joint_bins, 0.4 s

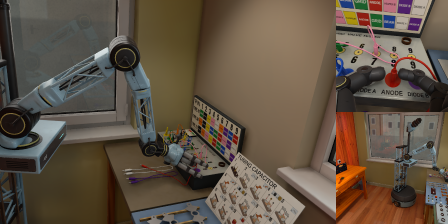R joints -5 51 11 119 -8 -53 81, 819 227 869, 84 34 -42, 39 -92 3, 23, tips 0 -24 158, 30 124 157, 0 22 160, -30 124 157. Torso joints 501. Base. Camera 608 -1118 1631, 4 93 -35, 100 -2 8

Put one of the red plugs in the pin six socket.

133 111 131 106 83 232 152 37 128 128 128 128 128 128 128 128 128 128 128 128 128 128 128 128
